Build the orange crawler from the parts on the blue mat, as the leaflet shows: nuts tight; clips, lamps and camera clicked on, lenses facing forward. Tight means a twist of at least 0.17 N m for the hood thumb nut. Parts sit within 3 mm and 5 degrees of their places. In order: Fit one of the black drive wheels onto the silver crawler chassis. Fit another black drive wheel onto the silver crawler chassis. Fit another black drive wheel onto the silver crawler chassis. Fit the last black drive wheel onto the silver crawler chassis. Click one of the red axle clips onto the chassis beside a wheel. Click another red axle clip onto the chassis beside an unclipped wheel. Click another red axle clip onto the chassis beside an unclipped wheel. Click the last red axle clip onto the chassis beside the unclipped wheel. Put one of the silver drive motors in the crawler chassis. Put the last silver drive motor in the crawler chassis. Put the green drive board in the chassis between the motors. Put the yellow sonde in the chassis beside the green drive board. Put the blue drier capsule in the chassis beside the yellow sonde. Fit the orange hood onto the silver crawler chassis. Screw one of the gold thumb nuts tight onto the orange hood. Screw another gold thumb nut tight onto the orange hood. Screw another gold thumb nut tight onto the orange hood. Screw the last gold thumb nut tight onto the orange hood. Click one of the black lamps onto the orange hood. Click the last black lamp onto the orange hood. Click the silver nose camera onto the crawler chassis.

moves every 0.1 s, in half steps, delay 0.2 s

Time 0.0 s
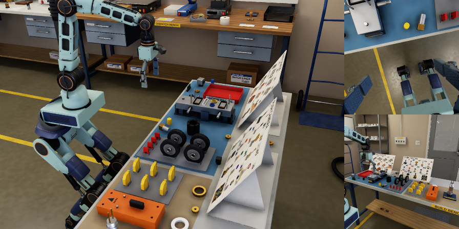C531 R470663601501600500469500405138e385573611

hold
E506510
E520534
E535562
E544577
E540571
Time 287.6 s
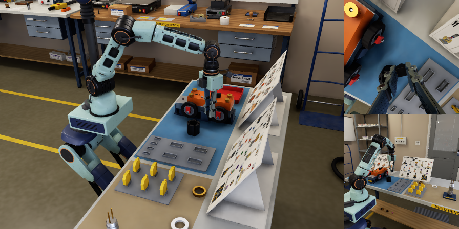C531 R537678560501600499557499418021e450588564

R491462601501452502500
R489462601500452500500
R490468599502452499500
R491478590503456501500
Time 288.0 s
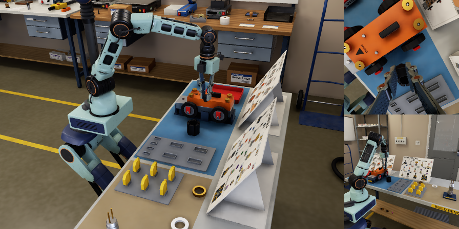C531 R534669582501600500583499444021e447584571

R495510558501472502500
R498536522
R500532500502498499500
hold
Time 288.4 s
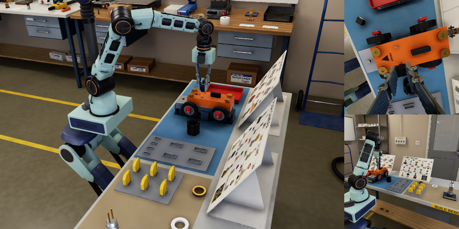C531 R533669595500600500593500464021e448583574

hold
hold
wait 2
R497510499
R496520500500502500500
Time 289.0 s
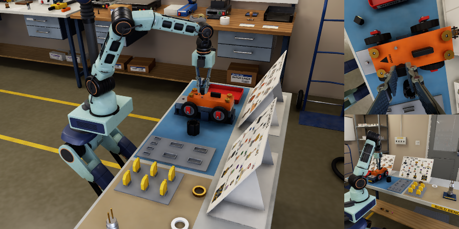C531 R533672595501600501593500464021e448584573

R497524499
R500522500
R502522499e507506491
R503520501
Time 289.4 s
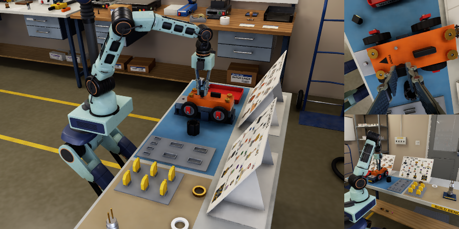C531 R532676595500600501593500463021e449584573

R502520499
hold
hold
R502508499
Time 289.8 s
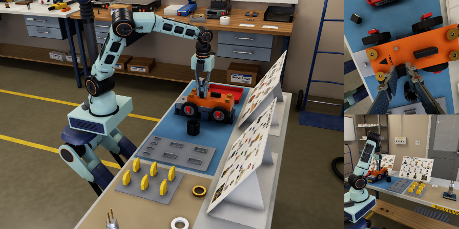C531 R532676595501600500593500463021e449585572

R502496499
R502494499
hold
hold
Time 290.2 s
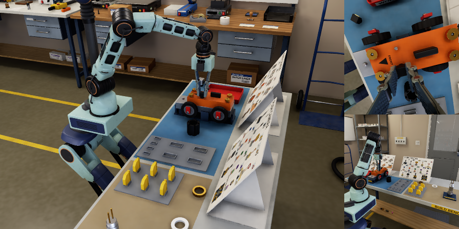C531 R532676595500600500593500463021e449585572

R502494499500500500510
R502494499500500500509
hold
hold
hold
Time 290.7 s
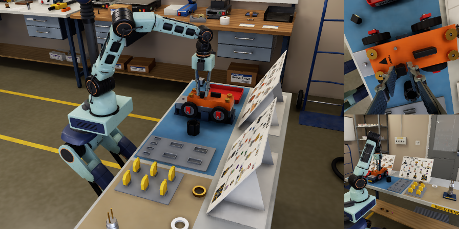C531 R533676595500600500593500463030e449584572

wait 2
R498472501
R497446508500504500503
R492452540500520500500
R487482574500536500505
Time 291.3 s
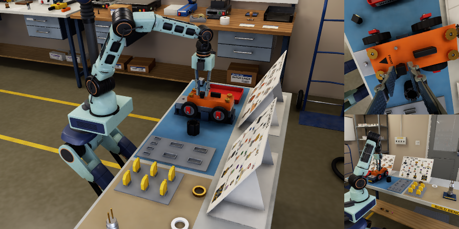C531 R532672595500600500593500463030e447583574

R482506595500544500500
R479518599500546500508
R482526600500548500500
R481534598500548500500
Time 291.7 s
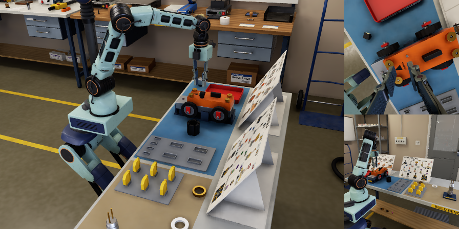C531 R529668608501600500582500443031e447582580

R484548588500542500500
R486564577501538502500
R489576565502534499500
R490578556502528499500
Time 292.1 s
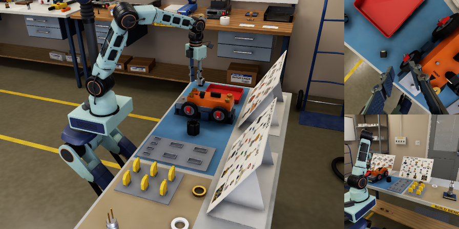C531 R525676629500600500558499419038e451582588

R490568545502520499500
R495550530500514500500e525516507
R498526516
R500508504502502499500
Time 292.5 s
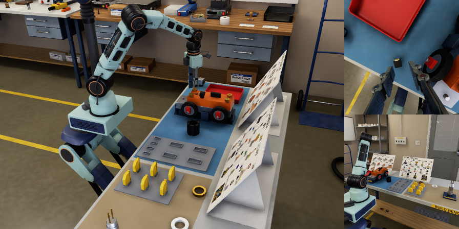C531 R523692642499600500540500408038e458586593

hold
hold
R496522500500498500500
R491544499499496498500
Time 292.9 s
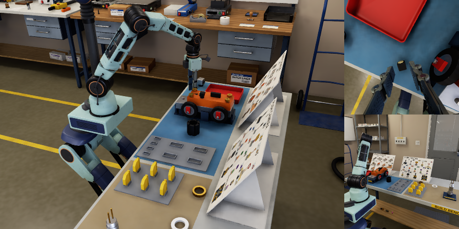C531 R522695643500600500537500407038e460587593

R493550499
R497540499
R502524499
R500508500
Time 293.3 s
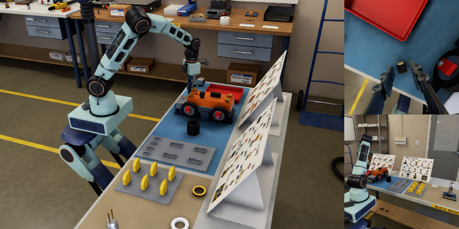C531 R521703643500600500538500408038e463589594

hold
R500498500500500500462
hold
hold
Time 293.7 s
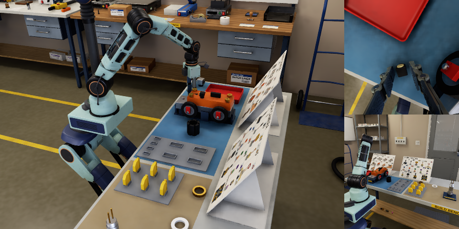C531 R521706643500600500538500408038e463590594

hold
hold
hold
hold
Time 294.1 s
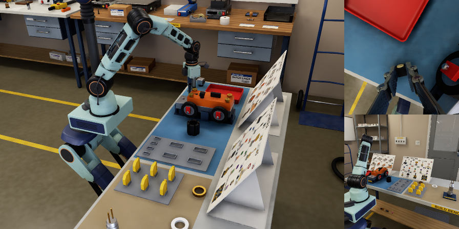C531 R521705643500600500538500408021e463590594

hold
R502470495500490500500
R505440485500474500500
R510420470500450500500
R516414459499426503500
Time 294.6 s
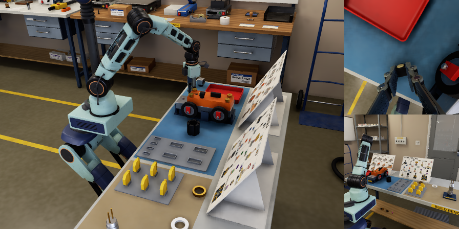C531 R521701643501600500543500410021e460588592

R519416451499412503500
R520424449498406501500e487498456
R520436447498404501500
R522446446499404503500
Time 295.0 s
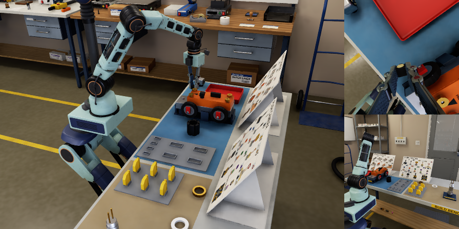C531 R525683634501600500585499447021e455585584

R522454446501402502500
R522462446500404500500
R522476448500404500500
R524488447498402501500e517526450
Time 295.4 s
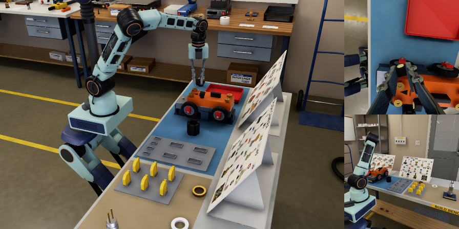C531 R530672622501600501599499517021e455587575

R523498445498404501500e518530448
R520502449500408500500e515530451
R515510462500428500500e511526463
R510518477500456500500e510520477
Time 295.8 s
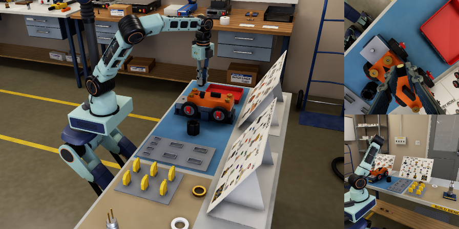C531 R535669611500600500562499578021e458593564

R504514490499478498500
hold
hold
hold
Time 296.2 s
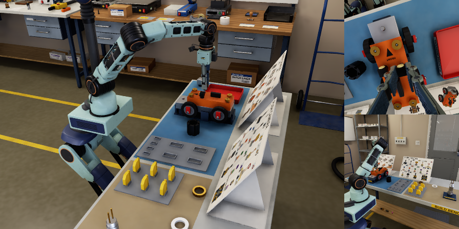C531 R537672606501600501536499593021e459596560

R501512504499500503500
R500520506
R501524504
R500520500
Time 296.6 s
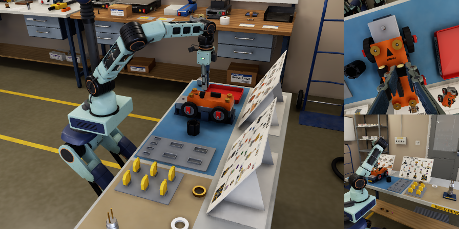C531 R536673607500600500536500593021e461596561

R502520499
R502518499
R502518499
hold
